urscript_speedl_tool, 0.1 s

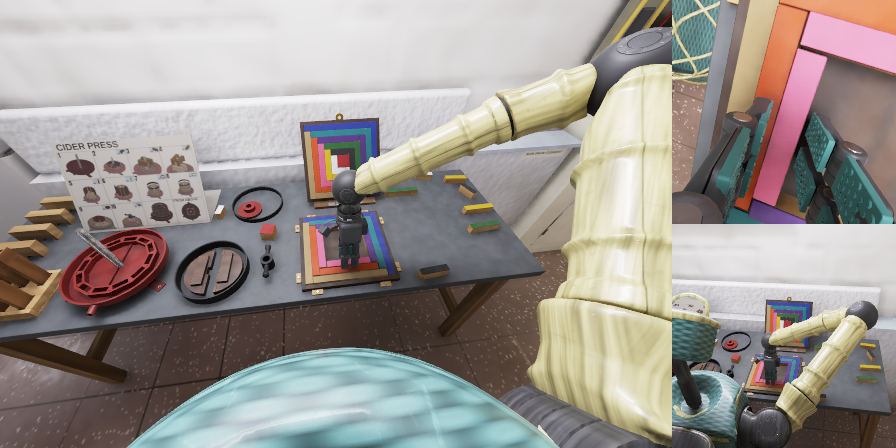R 37 589 411, 2 98 -20, -12 20 97, 30. Base. Camera 1346, 0 73 68, 100 0 0

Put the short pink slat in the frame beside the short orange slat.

speedl(in_tool([-0.024, -0.004, -0.120, -0.09, 0.00, -0.02]), a=5)
rq_move(186)
set_base([0.000, 0.000, 0.00])
